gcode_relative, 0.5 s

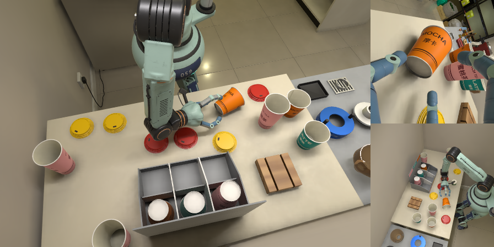R 304 -49 71, 5 95 -32, 88 11 46, 81, tips 0 -49 147, 42 24 147, -42 24 146. Base. Camera 637 -426 823, -39 28 -88, 58 82 0

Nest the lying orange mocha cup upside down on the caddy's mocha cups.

G91 G1 X-0.8 Y2.9 Z-6.6 A1.4 B-0.2 C0.8 S81.7
